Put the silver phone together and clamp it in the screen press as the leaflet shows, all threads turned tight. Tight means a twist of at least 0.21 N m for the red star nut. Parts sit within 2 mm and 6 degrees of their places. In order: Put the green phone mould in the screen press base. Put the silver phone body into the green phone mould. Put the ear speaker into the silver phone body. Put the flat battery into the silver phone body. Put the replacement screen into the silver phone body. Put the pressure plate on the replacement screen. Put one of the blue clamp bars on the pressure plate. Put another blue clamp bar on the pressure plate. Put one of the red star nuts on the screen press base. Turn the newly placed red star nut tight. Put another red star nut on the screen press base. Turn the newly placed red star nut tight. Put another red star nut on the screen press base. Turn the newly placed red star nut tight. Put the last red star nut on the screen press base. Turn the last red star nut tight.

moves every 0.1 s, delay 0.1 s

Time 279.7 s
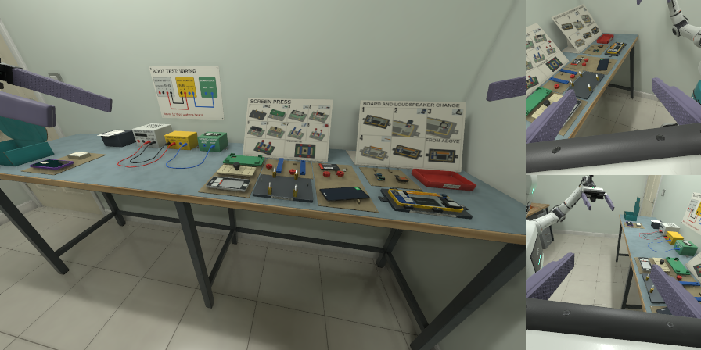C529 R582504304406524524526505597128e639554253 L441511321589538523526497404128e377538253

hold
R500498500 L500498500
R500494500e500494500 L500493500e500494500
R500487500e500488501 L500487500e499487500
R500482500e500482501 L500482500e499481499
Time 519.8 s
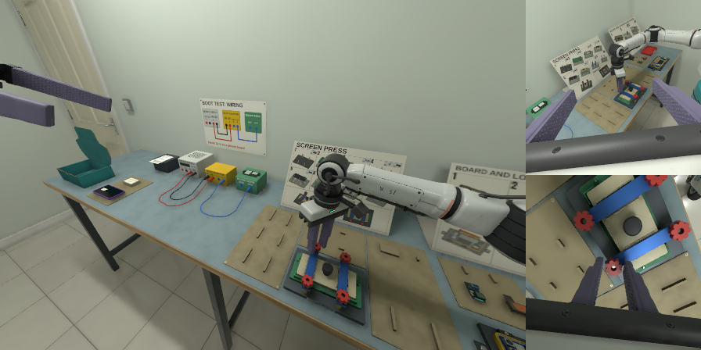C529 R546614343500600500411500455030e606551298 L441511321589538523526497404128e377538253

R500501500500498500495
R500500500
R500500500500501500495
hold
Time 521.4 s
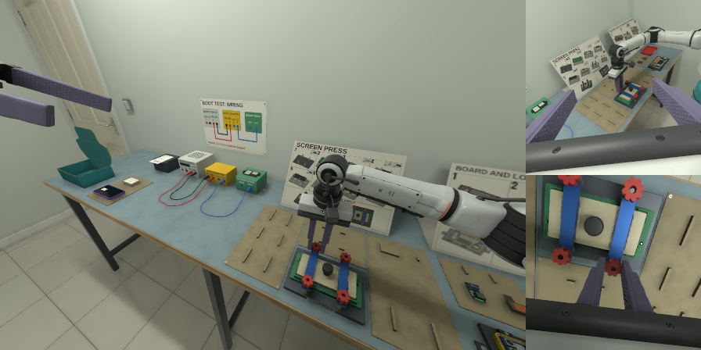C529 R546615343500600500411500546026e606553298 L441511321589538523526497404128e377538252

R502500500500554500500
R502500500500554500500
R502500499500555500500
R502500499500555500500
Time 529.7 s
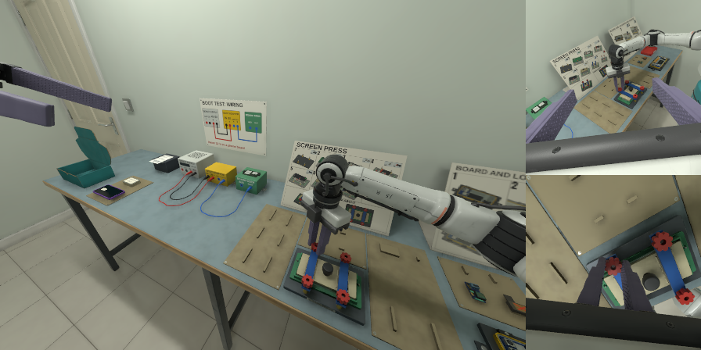C529 R546615343500600500545500411026e605556297 L441511321589538523526497404128e377538252

R502499499500502500500
R502499499500503500500
R502499499500507500500
R501499499500510500500
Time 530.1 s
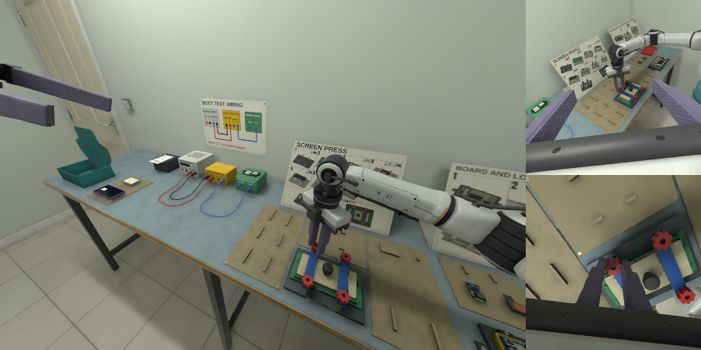C529 R546615343500600500542500409026e605557297 L441511321589538523526497404128e377538252

R501499499500511499500
R502499499500511499500
R502499499500508500500
hold
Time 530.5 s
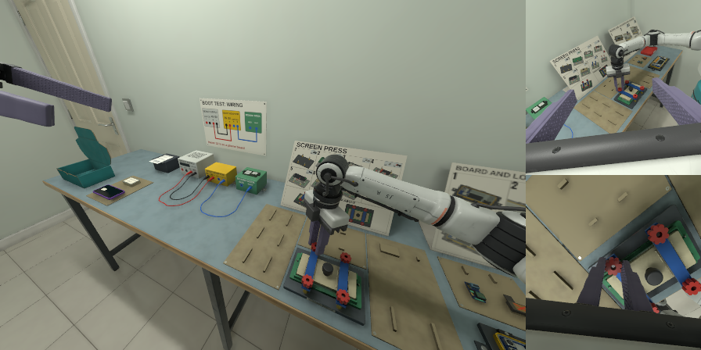C529 R546615343500600500530500404026e605557297 L441511321589538523526497404128e377538252

hold
R502499499500506499500
R502499499500510499500
R502499499500512499500
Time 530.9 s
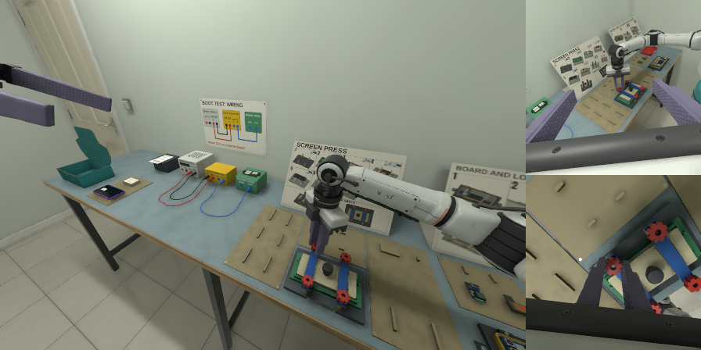C529 R546615343500600500525500403026e605557297 L441511321589538523526497404128e377538252

R502499499500512499500
R502499499500508499500
hold
hold
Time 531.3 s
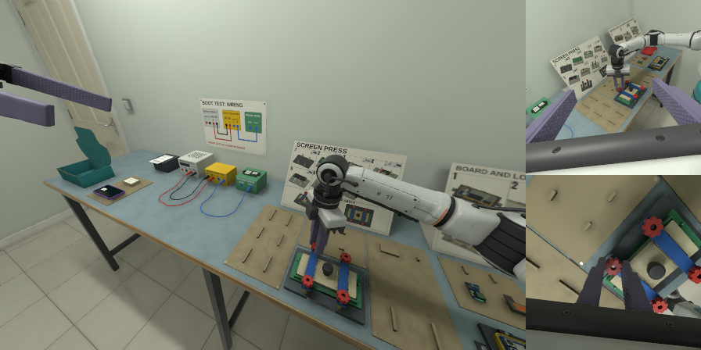C529 R546615343500600500514500401027e605557297 L441511321589538523526497404128e377538252

R501499499500505500492
R501499499500507500500
R501499499499508500500
R501499499499508500500
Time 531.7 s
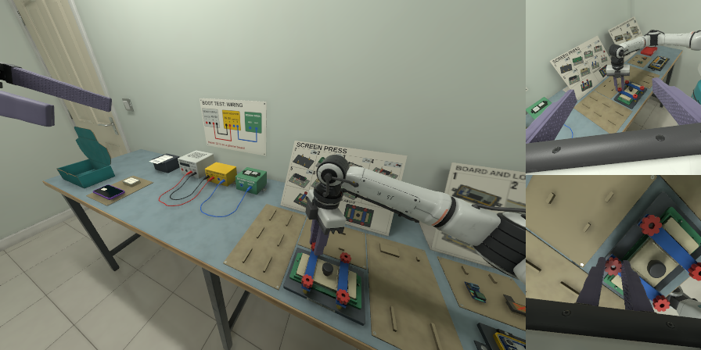C529 R546615343500600501509501400027e605557297 L441511321589538523526497404128e377538252

R501499499500508500500
R501499499500508499500
hold
R501499499499504500500
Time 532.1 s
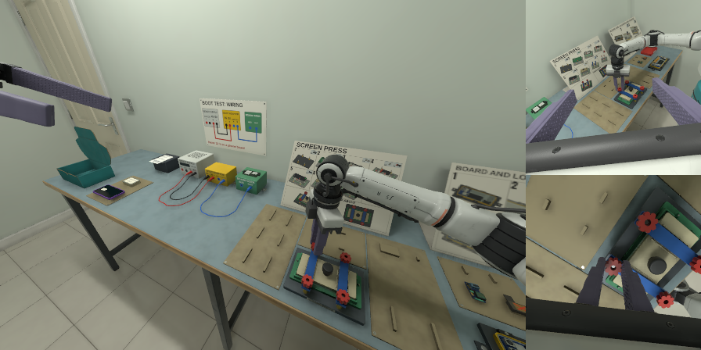C529 R546615343500600500501500400027e605557297 L441511321589538523526497404128e377538252

hold
hold
R501500499500502500513
hold
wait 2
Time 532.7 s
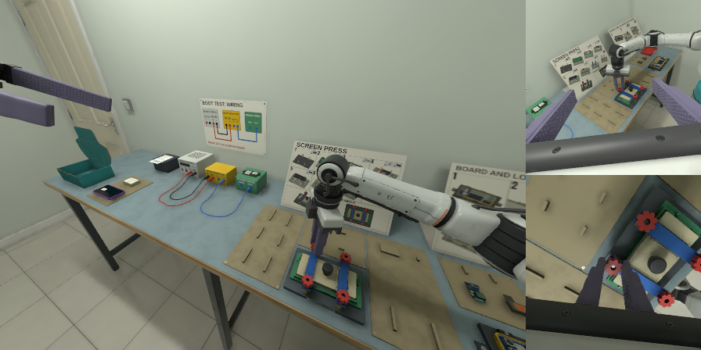C529 R546615343500600500499500400027e605557297 L441511321589538523526497404128e377538252

hold
hold
R500492500
R500478499
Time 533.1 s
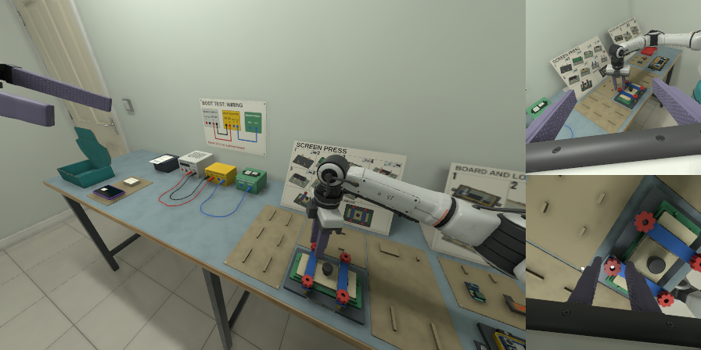C529 R546615343500600500498500400040e605558297 L441511321589538523526497404128e377538253

R502474490500495500500
R505482476500488500500
R507491466500484500500
R507497462499482500500
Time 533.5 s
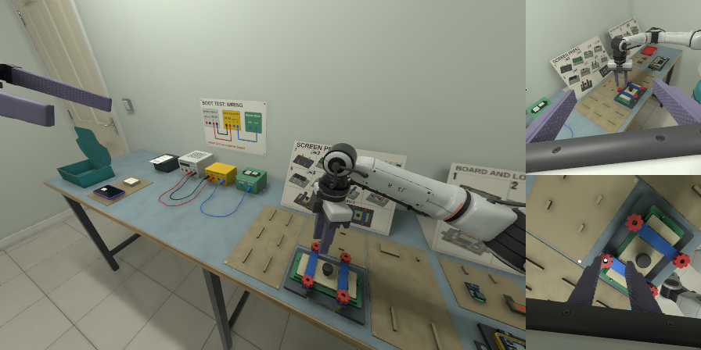C529 R547606338500600501507501400040e608554296 L441511321589538523526497404128e377538252

R507499462499481499500
R507500461499481500500
R508501462499482500500
R508502463499482500500
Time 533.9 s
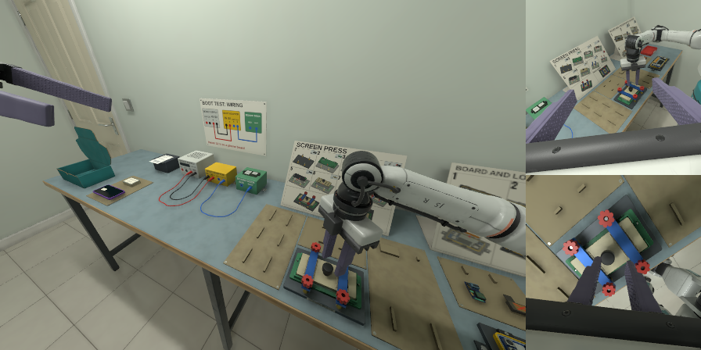C529 R550605321500600501534501406040e617554289 L441511321590538523526497404128e377538253

R505505471499486500500
R502508484499492500500
R501508494
hold
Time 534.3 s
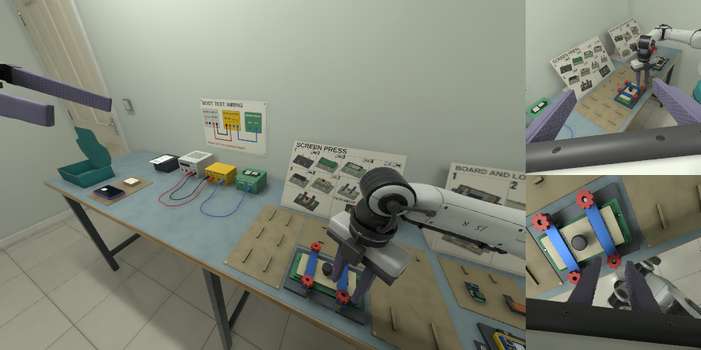C529 R553607309500600501553501415040e622555284 L441510321589538523526497404128e377538253

hold
hold
R500505501500499500496
R500511501500498500493
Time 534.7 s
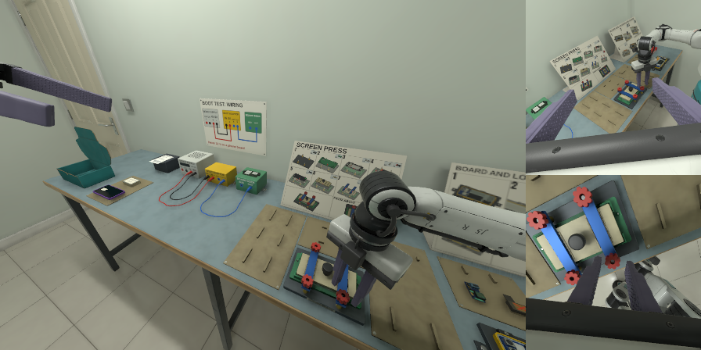C529 R553608308500600500553500415040e622555283 L441511321589538523526497404128e377538253

R500513500
R500512500
R500508500
R500504500
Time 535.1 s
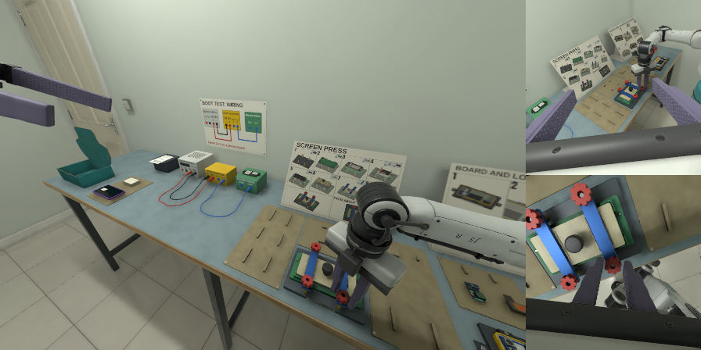C529 R553614308500600500555500416033e622557283 L441511321589538523526497404128e377538253

R500502500
hold
hold
R500500500500500500491
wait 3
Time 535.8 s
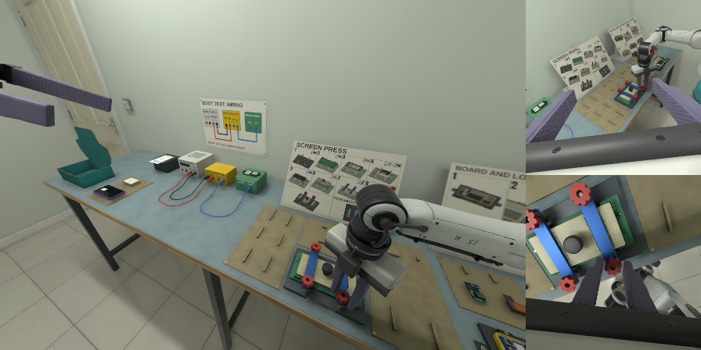C529 R553615309500600500555500416033e622557283 L441511321589538523526497404128e377538253

hold
R500500500500500500491
hold
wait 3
R500500500500505500500
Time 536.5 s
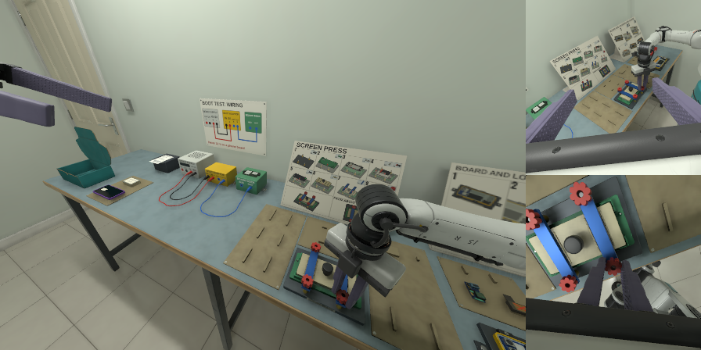C529 R552615309500600500555500416026e622557283 L441511321589538523526497404128e377538253

R500500500500509500500
R500500500500511500500
R500500500500512500500
R500500500500513500500
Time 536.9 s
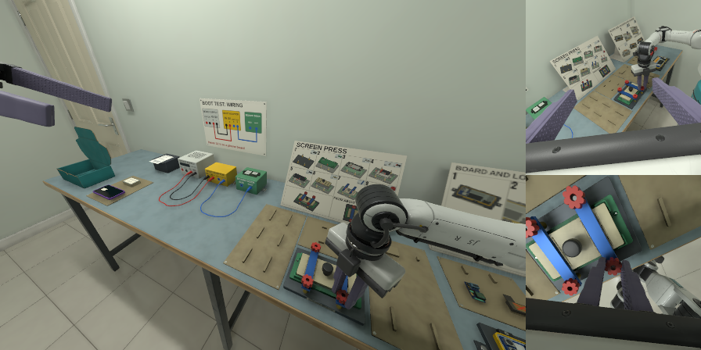C529 R552615309500600500545500411026e622558283 L441511321589538523526497404128e377538253

R500500500500512500500
R500500500500508500500
hold
hold
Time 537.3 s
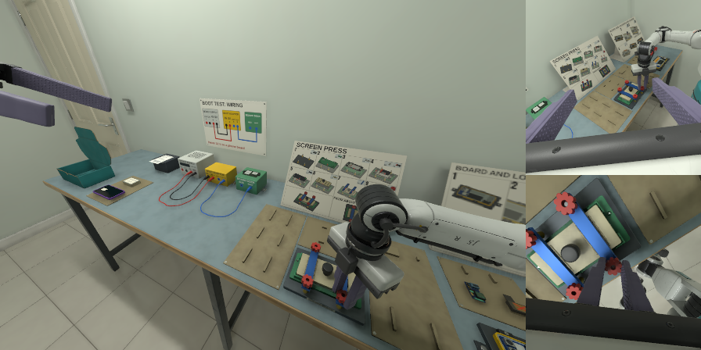C529 R552615309500600500535500406026e622558283 L441511321589538523526497404128e377538253

R500500500500502500514
hold
hold
hold
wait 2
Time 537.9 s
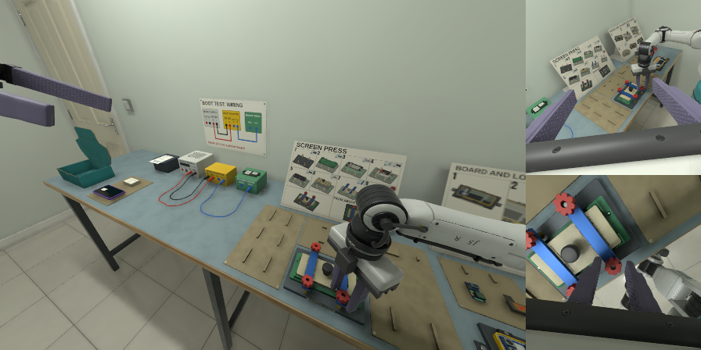C529 R552615309500600500534500406040e622558283 L441511321589538523526497404128e377538253

R501498500
R501485498
R501472493e501485502
R503467480
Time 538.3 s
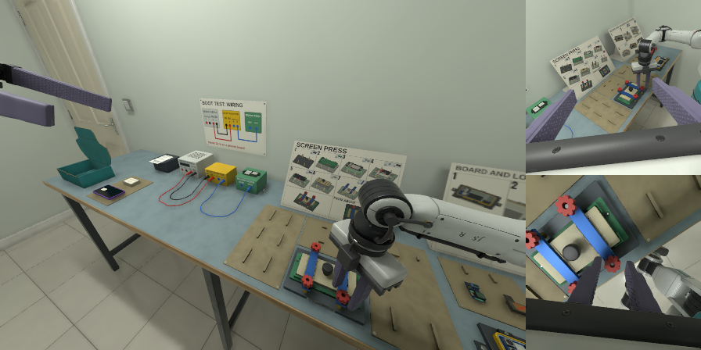C529 R553610308500600500533500406040e622557283 L441511321589538523526497404128e376538252

R506467467
R507472461
R507478462e508485490
R505485472e507487492
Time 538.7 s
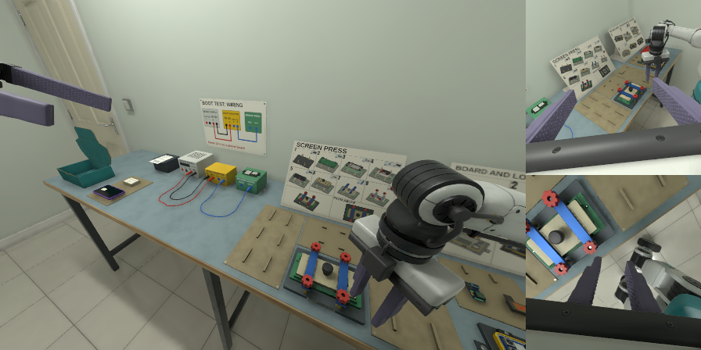C529 R555596294500600501533501406040e626550280 L441510321589538523526497404128e377538253

R503492484e504490495
R501497493e501495498
Re500498500
hold
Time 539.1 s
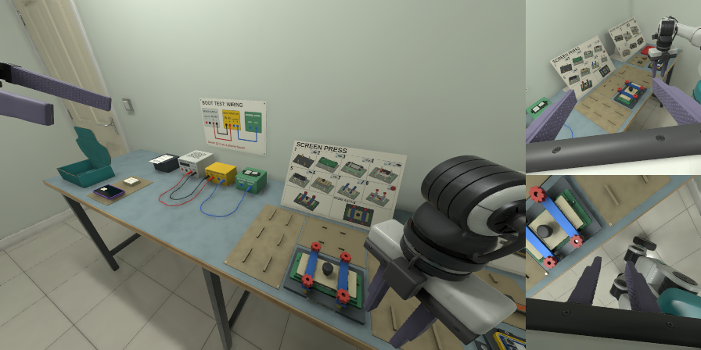C529 R556593287500600501533501406040e628545277 L441510321589538523526497404128e377538253

hold
hold
hold
hold
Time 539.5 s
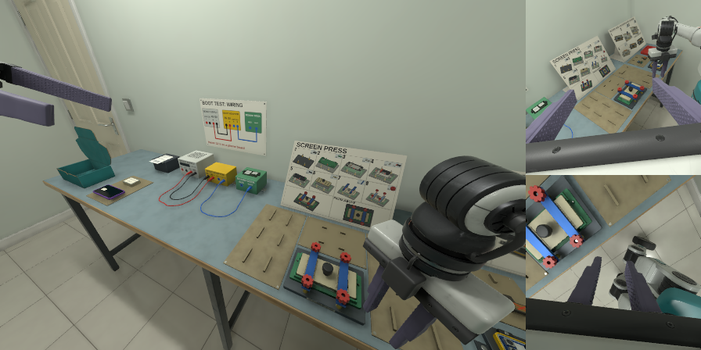C529 R556593287500600500533500406040e628545277 L441510321589538523526497404128e377538253

hold
hold
hold
hold
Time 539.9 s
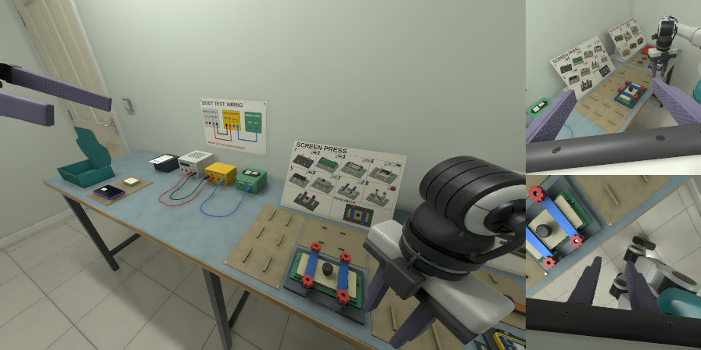C529 R556593287500600500533500406040e628545277 L441510321589538523526497404128e377538253

done
